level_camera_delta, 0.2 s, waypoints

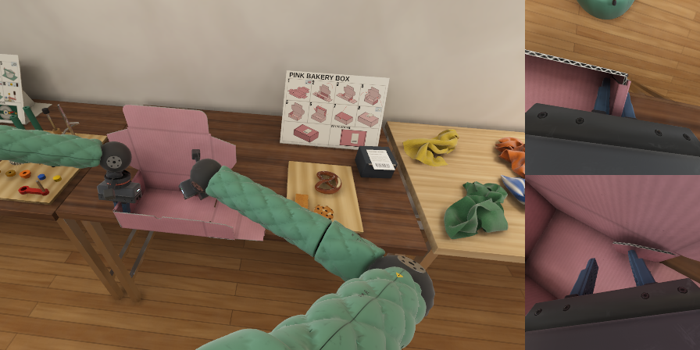R -201 682 652, -35 80 49, 82 0 58, 50. L -414 726 566, -5 95 -31, -100 -2 9, 9. Base. Camera 1528, 2 68 73, 100 -3 0

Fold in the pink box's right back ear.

R497500509498502499500 L498512497495500506491 B500500500
